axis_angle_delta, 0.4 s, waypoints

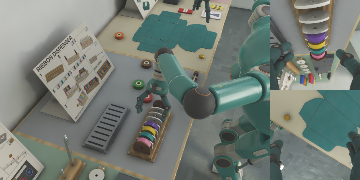R 379 -402 983, 0 0 -100, 57 -82 -1, 126, tips 0 -75 146, 12 74 147, -12 74 147. L 461 338 908, 5 46 -88, -98 21 5, 88, tips 0 52 146, 12 -54 146, -12 -51 146. Base. Camera 284 1079 1750, 23 -69 -68, -95 -31 -1

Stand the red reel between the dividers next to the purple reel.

right position: 0.0 0.0 0.0; rotation: -0.80 -0.24 0.55 0.2; middle: 0.0 0.0 0.0
left position: 0.0 0.0 0.0; rotation: 0.77 0.52 0.37 0.1; gripper: 8.7; thumb: 0.0 0.0 0.0; index: 0.0 0.0 0.0; middle: 0.0 0.0 0.0
base: 0.2 0.2 -0.1
